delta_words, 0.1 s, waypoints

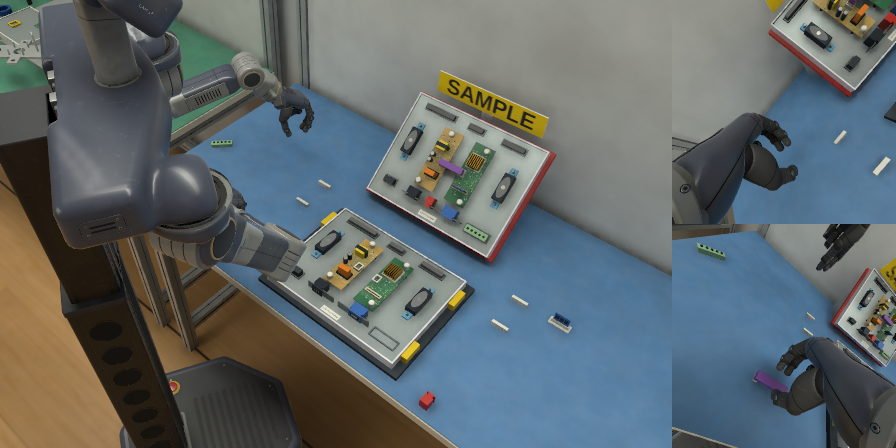R -263 1126 1069, 0 100 0, 69 0 72, 28, tips 15 25 124, 24 68 125, 6 69 125, -10 41 66, -21 39 59. L -97 1025 1305, 0 100 0, -85 0 -53, 30, tips 15 -25 125, 23 -69 125, 7 -69 126, -10 -40 66, -21 -39 59. Base. Camera 1978, 1 73 68, 100 -1 0

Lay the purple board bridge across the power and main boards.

R down 10 close 1t500500500m500500500r500500500l501500500 L left 1 tipaway 0 open 1t500500500i500500500m500500500r500500500l500500500 B500500500
